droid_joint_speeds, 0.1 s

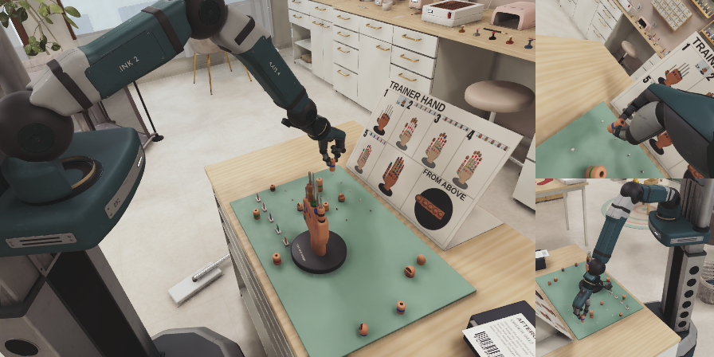R joints -35 65 83 -6 0, 588 393 79, 0 1 -100, 82 58 1, 3, tips 15 33 124, 16 60 125, 6 44 68. Torso joints 718. Base. Camera 465 -512 685, -7 81 -58, 99 0 -12

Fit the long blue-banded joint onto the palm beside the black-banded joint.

[0.19, -0.53, 0.68, -0.10, 0.06, 1.00, 0.000, 0.000, 0.000, 0.000, 0.000, 0.000, 0.000, 0.000, 0.000, 0.000, 0.000, 0.000, 0.00]
